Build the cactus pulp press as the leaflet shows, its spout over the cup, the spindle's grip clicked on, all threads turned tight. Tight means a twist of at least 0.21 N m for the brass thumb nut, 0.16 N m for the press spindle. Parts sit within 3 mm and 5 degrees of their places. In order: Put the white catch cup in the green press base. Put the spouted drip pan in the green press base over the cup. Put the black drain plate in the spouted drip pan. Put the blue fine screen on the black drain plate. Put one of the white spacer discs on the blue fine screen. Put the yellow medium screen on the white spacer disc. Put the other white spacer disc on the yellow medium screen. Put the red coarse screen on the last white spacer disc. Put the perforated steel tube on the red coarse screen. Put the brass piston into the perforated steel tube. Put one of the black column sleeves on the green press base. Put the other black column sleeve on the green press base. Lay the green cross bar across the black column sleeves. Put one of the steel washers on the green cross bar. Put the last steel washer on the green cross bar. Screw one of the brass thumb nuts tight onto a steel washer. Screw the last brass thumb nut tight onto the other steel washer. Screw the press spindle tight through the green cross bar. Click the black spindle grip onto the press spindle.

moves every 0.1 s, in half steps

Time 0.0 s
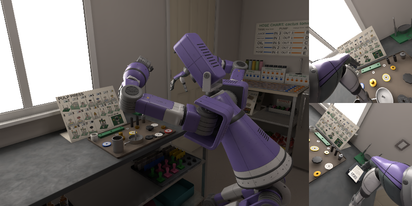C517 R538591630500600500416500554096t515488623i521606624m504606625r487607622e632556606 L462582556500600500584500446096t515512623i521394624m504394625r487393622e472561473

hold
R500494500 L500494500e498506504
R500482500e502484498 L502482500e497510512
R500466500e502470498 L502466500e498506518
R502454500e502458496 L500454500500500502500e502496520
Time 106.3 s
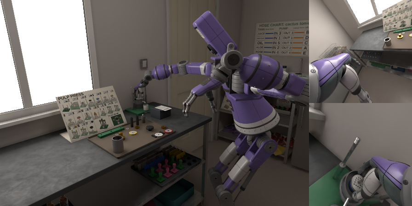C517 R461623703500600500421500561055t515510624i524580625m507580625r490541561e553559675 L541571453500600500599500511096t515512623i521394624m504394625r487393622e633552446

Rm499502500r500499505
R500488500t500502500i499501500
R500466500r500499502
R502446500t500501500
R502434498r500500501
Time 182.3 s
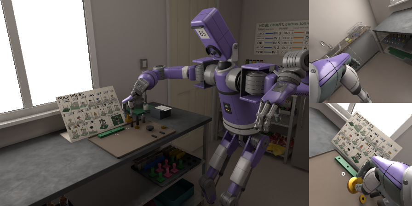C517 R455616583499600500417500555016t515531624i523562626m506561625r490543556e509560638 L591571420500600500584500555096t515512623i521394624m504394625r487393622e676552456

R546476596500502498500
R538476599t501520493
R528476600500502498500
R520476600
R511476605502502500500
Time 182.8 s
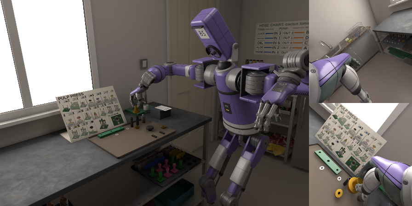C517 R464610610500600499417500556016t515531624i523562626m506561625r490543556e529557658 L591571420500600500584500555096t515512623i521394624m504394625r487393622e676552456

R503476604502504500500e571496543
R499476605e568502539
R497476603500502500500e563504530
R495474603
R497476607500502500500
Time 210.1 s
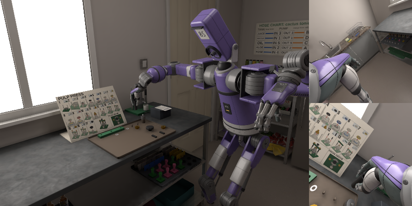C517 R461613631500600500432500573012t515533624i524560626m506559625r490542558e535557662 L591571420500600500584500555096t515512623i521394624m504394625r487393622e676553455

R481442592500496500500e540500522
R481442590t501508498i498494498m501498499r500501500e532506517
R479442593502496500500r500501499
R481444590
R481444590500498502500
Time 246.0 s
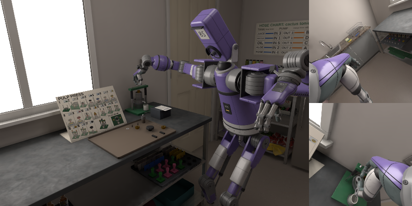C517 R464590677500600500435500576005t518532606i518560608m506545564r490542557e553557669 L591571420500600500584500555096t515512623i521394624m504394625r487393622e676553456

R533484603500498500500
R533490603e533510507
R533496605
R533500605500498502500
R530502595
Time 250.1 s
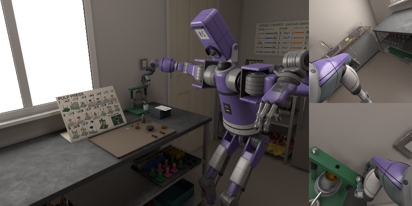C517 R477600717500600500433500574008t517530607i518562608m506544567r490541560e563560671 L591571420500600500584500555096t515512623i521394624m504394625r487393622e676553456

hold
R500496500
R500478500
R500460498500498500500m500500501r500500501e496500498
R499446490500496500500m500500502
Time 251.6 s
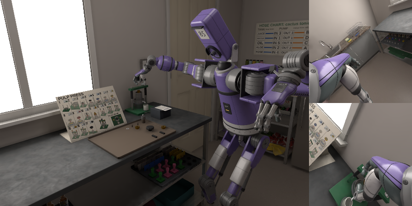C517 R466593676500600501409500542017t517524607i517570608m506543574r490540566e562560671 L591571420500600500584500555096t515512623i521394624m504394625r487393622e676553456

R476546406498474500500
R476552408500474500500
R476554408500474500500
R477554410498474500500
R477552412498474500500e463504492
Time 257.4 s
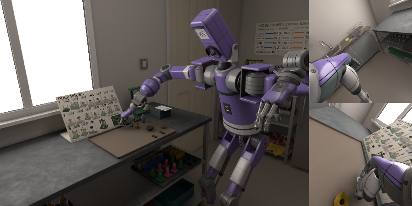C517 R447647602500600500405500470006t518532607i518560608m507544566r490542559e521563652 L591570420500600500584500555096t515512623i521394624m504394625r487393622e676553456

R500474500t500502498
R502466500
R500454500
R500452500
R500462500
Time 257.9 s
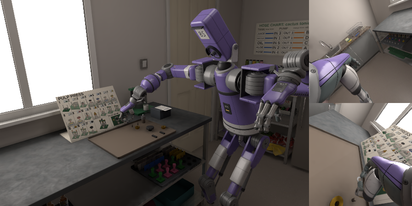C517 R447636602500600500405500470005t518532606i518561609m507544567r490541559e524561654 L591570420500600500584500555096t515512623i521394624m504394625r487393622e676552456

R500476500
hold
R500496500t500501499i501496498m500500501r500500501
hold
hold
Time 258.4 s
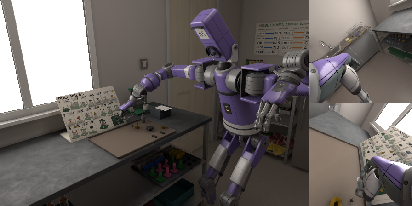C517 R447634602500600500405500470005t518532607i518560609m507544568r490541560e525561655 L591571420500600500584500555096t515512623i521394624m504394625r487393622e676552456

hold
R500492518500502500500
R500480540500504500500
R501466566500508500500
R500458582500510500500
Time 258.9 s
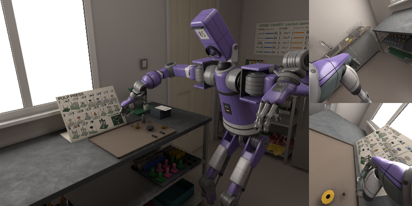C517 R447629612500600500403500474005t518532607i518560609m507544568r490541560e529560658 L591571420500600500584500555096t515512623i521394624m504394625r487393622e676553456

R500454593500510500500
R502452594500510500500e547502527 Le502500500
R502450596500510500500
R502452594500510500500
R502454596500512498500
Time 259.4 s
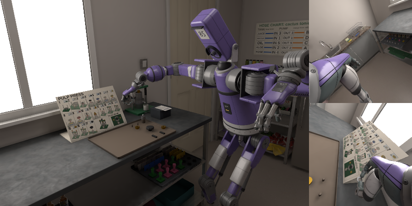C517 R448616637500600500401500483005t518532607i518560609m507544568r490541560e541559665 L591571420500600500584500555096t515512623i521394624m504394625r487393622e676552456

R500450599500512498500
R500450597500510500500
R500450599502510500500
R500450599502512500500e507504505
R502452594500512500500e500506500
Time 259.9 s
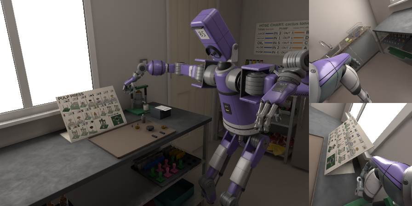C517 R448602663500600500400500494005t518532607i518560609m507544568r490541560e546559667 L591571420500600500584500555096t515512623i521394624m504394625r487393622e676552456

R502450596500512500500
R500452595502510500500i501495497
R499454589502510500500m500500499
R500464576502510500500t500502499i501494497r500500499
R501484564502508500500t500503498m500500498r500501498
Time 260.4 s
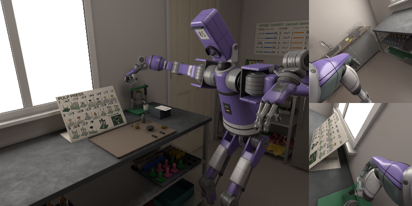C517 R448591686500600499400500503006t518531607i518560608m507544567r490541560e542558665 L591571420500600500584500555096t515512623i521394624m504394625r487393622e676553456

R499506546502506500500m500500498
R499518526m500500498r500501498
R499518510
Rt500502499i501496498
R500504500m500500501r500499501
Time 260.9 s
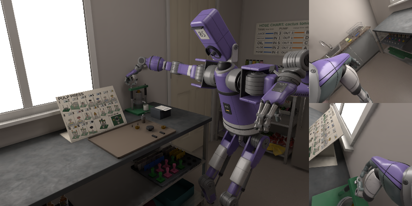C517 R448594691500600500400500505006t518531607i518560608m507544565r490543558e540558665 L591571420500600500584500555096t515512623i521394624m504394625r487393622e676553456

Rt499502499m500500502r500499502
R500500500i500496498
Rm500500502
hold
hold
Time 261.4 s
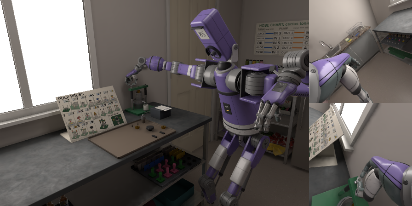C517 R448594691500600500400500505006t517531607i518560608m507544568r490542559e540558665 L591571420500600500584500555096t515512623i521394624m504394625r487393622e676553455

R500508500
R500516500
R500518500
R500514500
hold
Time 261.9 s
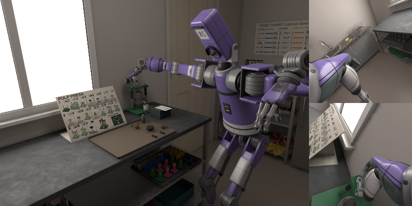C517 R448598691500600500400500505006t517531607i518560608m507544568r490542559e540558665 L591571420500600500584500555096t515512623i521394624m504394625r487393622e676553455

hold
hold
R500506500
R500512500
R500512500
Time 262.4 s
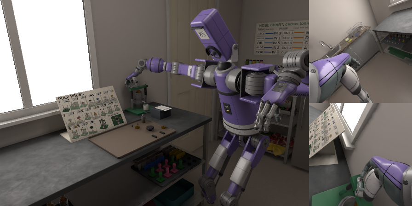C517 R448599691500600500400500505006t517531607i518560608m507544568r490542559e540558665 L591571420500600500584500555096t515512623i521394624m504394625r487393622e676553455

R500508500
hold
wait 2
Rt500501499i500498499
Rt500499500i500499500
Ri500501500
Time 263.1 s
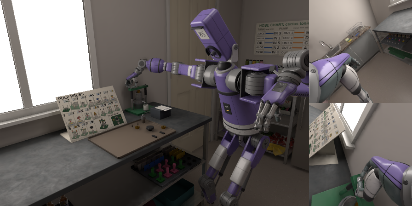C517 R448600691500600500400500505006t517531607i518560608m507544568r490542559e541558665 L591571420500600500584500555096t515512623i521394624m504394625r487393622e676553456

Rt500498500i500502500
Rt500497500i500503500
Rt500496500i499506500m500500503r500499503
Rm500499504r500499505
Rt500499499m500499505r500499505
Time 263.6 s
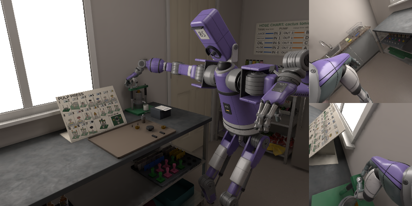C517 R448600691500600500400500505013t517527607i517565608m507544570r490541562e541558665 L591571420500600500584500555096t515512623i521394624m504394625r487393622e676553455

hold
Rm500500502r500500502
R500490500
R500474500
R500456500m500500501
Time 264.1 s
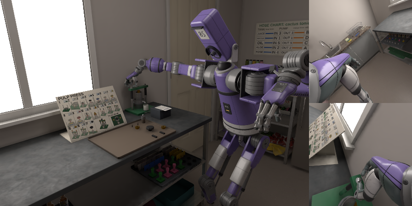C517 R448598691500600500400500505013t517527606i517567608m507543573r490541566e540558665 L591571420500600500584500555096t515512623i521394624m504394625r487393622e676553455

R500444500
R500444500
R500450500
R500464500
R500476500500500500500
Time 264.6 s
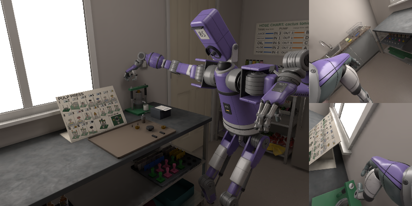C517 R448584691500600500400500505013t517527606i517567608m507543574r490541566e537556663 L591571420500600500584500555096t515512623i521394624m504394625r487393622e676553456

R500488500
hold
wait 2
Rt500500501i500501502
Rt501494509i500509511m499501512
Rt502480517i500524517m498515535
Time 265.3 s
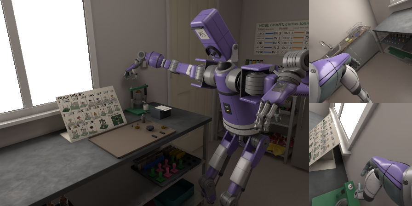C517 R448583691500600500400500505015t517526608i517569612m506543576r490541566e537556663 L591571420500600500584500555096t515512623i521394624m504394625r487393622e676553455

Rt501470516i504533513m499537547
Rt498468508i505526505m500558538
Ri506513500m501544519
Rt497490499i504507499m501528503
Rt498496499m501512499
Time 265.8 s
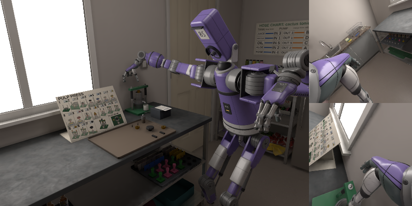C517 R448583691500600500400500505096t516489624i523604625m506599627r490541566e537556663 L591571420500600500584500555096t515512623i521394624m504394625r487393622e676553455

hold
R500500498t500507501i500493501m500497499
R501506488t500512501i500488501m500489499
R505514473t500511501i500488501m500488500
R509526451500502500500t500512500i500488500m500487500e538518518
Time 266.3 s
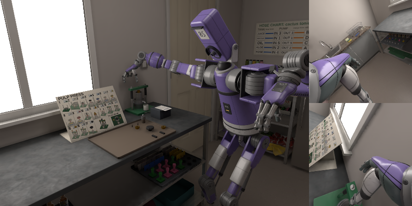C517 R449584688500600500400500505082t515499624i524595625m506596625r490541566e539556664 L591571420500600500584500555096t515512623i521394624m504394625r487393622e676553456

R513538430t500512500i500488500m500487501e546520521
R517548412500502500500t500512500i500489500m500488500e548518521
R518550404498502500500t500512500i500489500m500489500e542510516
R518554400498502500500t500505500i500499500m500499500e533512513
R518554402498504500500t500500499i500499500m500498500
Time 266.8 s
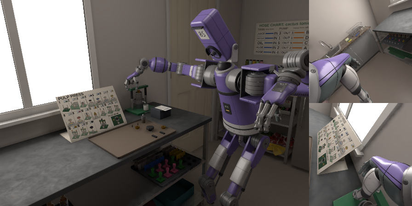C517 R453597665500600501400500507050t515515624i524579626m506579625r490541566e550560669 L591571420500600500584500555096t515512623i521394624m504394625r487393622e676553455

R516552402t500502500i500497500m500498500
R516552404498502498500i500496500
R518552402t500502501i500498500
R518552402500502500500t500502500i500499500m500498500
R518552402500502500500t500506499i500496499m500496499r500500498
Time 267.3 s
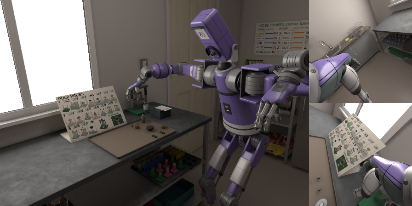C517 R457611639500600500400500509047t515516625i524578626m506577625r490541566e550560669 L591571420500600500584500555096t515512623i521394624m504394625r487393622e676553455

R516552400498504500500t500501500i500499500m500499500r500500501e465502490
R516552402m500501500r500500501e454502485
R518552404500502500500e447500477
R517548410500502500500
R515548414
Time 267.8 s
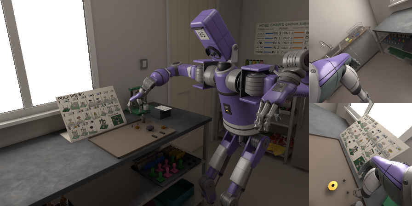C517 R462624613500600500401500512045t515517625i524577626m506577625r490541566e538560664 L591570420500600500584500555096t515512623i521394624m504394625r487393622e676553455

R511538431500502500500
R509528447
R506518465
R504510479
hold
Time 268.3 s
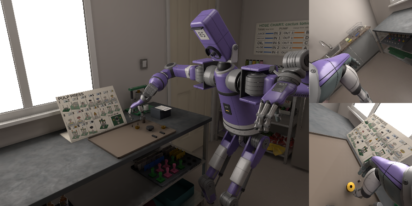C517 R464631601500600500401500513045t515517625i524577626m506577625r490541566e529560658 L591571420500600500584500555096t515512623i521394624m504394625r487393622e676553455

hold
R500500500
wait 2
R500502500
R500516500
R502534500498502498500
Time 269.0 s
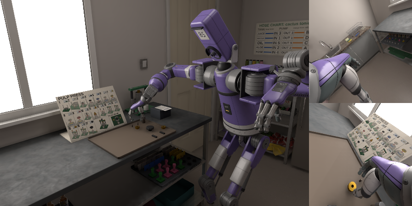C517 R464634600500600500401500513045t515517625i524577626m506577625r490541566e528561658 L591571420500600500584500555096t515512623i521394624m504394625r487393622e676553455

R502546500
R502550500500500500500e481500488
R500544500
R498532498
R502526502
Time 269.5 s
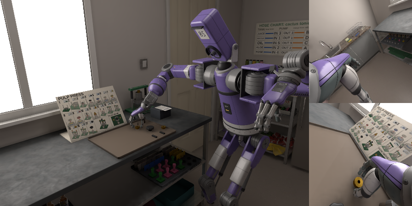C517 R465645600500600500401500513045t515517625i524577626m506577625r490541566e524561655 L591571420500600500584500555096t515512623i521394624m504394625r487393622e676552456

R500516500
hold
hold
hold
Rt500506500i500495500m500495500
hold
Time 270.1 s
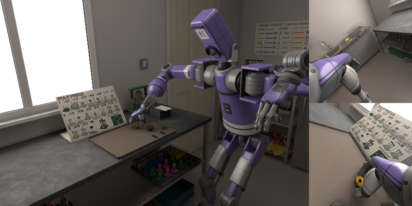C517 R464646600500600500401500513040t515519625i524574626m506575625r490541566e524562654 L591571420500600500584500555096t515512623i521394624m504394625r487393622e676552456

Ri500495500m500495500
Rt500505500i500495500m500495500
Rt500505500i500495500m500495500
Rt500505500i500494500m500495500
Rt500505500i500494500m500495500
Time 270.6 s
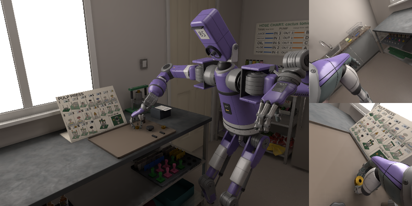C517 R465646600500600500401500513027t515525625i524567626m506568625r490541566e524562654 L591571420500600500584500555096t515512623i521394624m504394625r487393622e676552456

Rt500501500i500497500m500495500
Rt500504499i500498499m500499499
Rt501510497i499496498m500498498r500500498
Rt501516496i499494498m500496498r500500497
Rt501516496i499493498m500494498
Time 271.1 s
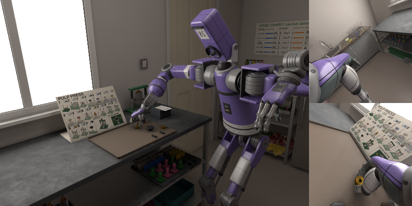C517 R465646600500600500401500514024t515528624i524566625m506567625r490541564e524562654 L591571420500600500584500555096t515512623i521394624m504394625r487393622e676552456

R500500500i499492498m500493498r500500497
Rt501514496r500500497
hold
Rr500500497
hold
R500490500
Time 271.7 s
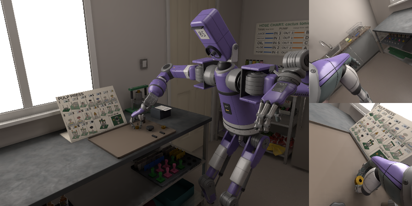C517 R465646600500600500401500513023t515528624i524566625m506567625r490541560e524562654 L591571420500600500584500555096t515512623i521394624m504394625r487393622e676552456

R500474500r500501497
R500458500
R502452500
R500448500r500501499
R500446500
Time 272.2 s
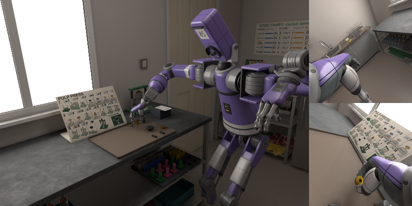C517 R465636600500600500401500514023t515528624i524566625m506567625r490542557e527560657 L591571420500600500584500555096t515512623i521394624m504394625r487393622e676552456

R500456500
R500468500
R500484500
R498492500
hold
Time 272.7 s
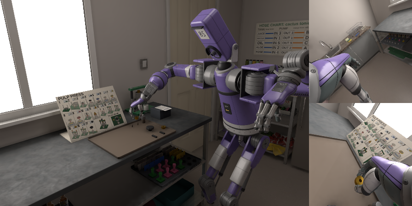C517 R465629600500600500401500513023t515528624i524566625m506567625r490542556e529559658 L591571420500600500584500555096t515512623i521394624m504394625r487393622e676552456

R500500500
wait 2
R501496514
R503488530500498500500
R506478554
R508470574500496500500
